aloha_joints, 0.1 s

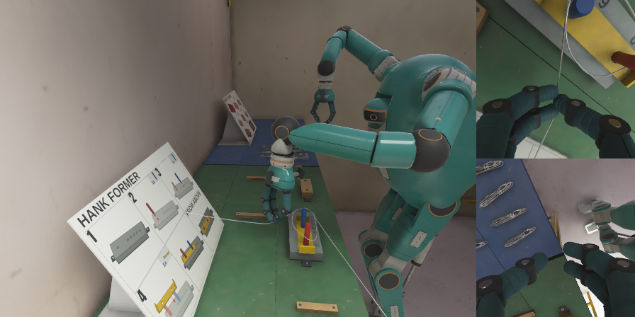R joints 134 81 -123 140 -76 61 92, 300 -222 190, 0 0 -100, -94 34 0, 16, tips 0 -17 145, 12 16 147, -12 16 147. L joints 44 67 -25 85 -114 93 145, 499 465 80, 10 9 -99, -61 79 1, 0, tips 0 6 144, 12 -5 144, -12 -4 143. Torso joints 477. Base. Camera 488 1163 494, 14 -93 -33, -99 -14 -3
[0.775, 1.164, -0.444, 1.481, -1.997, 1.624, 2.531, 0.00, 0.000, 0.006, 0.144, 0.012, -0.005, 0.144, -0.012, -0.004, 0.143, 2.341, 1.406, -2.151, 2.440, -1.325, 1.071, 1.607, 0.13, 0.000, -0.017, 0.145, 0.012, 0.016, 0.147, -0.012, 0.016, 0.147, 0.477, 0.000, 0.000, 0.000]

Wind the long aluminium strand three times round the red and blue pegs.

[0.768, 1.160, -0.450, 1.513, -1.988, 1.623, 2.506, 0.00, 0.000, 0.004, 0.143, 0.012, -0.002, 0.143, -0.012, -0.003, 0.143, 2.341, 1.406, -2.150, 2.440, -1.325, 1.072, 1.608, 0.13, 0.000, -0.017, 0.145, 0.012, 0.016, 0.147, -0.012, 0.016, 0.146, 0.477, 0.000, 0.000, 0.000]
